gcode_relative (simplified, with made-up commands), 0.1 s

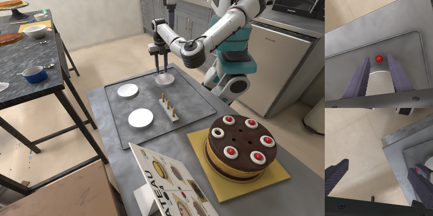R 373 -15 218, 0 0 -100, 0 100 0, 128. L 428 159 35, 0 0 -100, -94 -34 0, 38. Base. Camera 332 985 545, 9 -70 -71, -100 -8 -5

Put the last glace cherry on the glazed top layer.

T2 G91 G1 X-0.1 Y0.0 Z-4.0
